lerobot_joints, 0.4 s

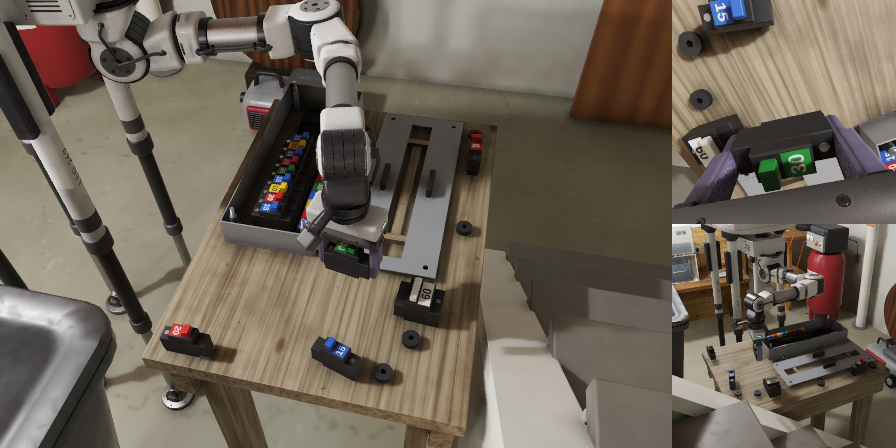R joints -5 95 86 90 85 94 26, 667 -358 122, 1 0 -100, -94 35 -1, 75. Torso joints 604. Base. Camera 711 -936 856, -7 67 -74, 100 7 -4
{"j1.pos": -5.3, "j2.pos": 95.2, "j3.pos": 86.4, "j4.pos": 90.1, "j5.pos": 85.5, "j6.pos": 93.5, "j7.pos": 25.5, "grip.pos": 69, "t1.pos": 603.9, "forward.pos": 0.0, "left.pos": 0.0, "turn_left.pos": 0.0}

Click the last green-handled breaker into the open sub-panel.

{"j1.pos": -23.5, "j2.pos": 95.1, "j3.pos": 83.7, "j4.pos": 110.1, "j5.pos": 82.9, "j6.pos": 94.0, "j7.pos": 20.4, "grip.pos": 59, "t1.pos": 600.1, "forward.pos": -0.1, "left.pos": -0.1, "turn_left.pos": 0.0}
